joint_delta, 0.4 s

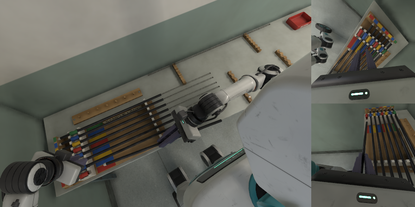R joints 57 27 -74 126 -116 58 18, 306 121 96, 1 75 -67, 96 -20 -21, 11. L joints 126 87 -112 117 94 -92 -21, 394 413 169, 19 -2 -98, 76 63 14, 20. Torso joints 268. Base. Camera 201 147 775, 37 -13 -92, -50 -86 -8

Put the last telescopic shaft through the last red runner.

R500423471441451495530489 L499501499500499502499500 T501
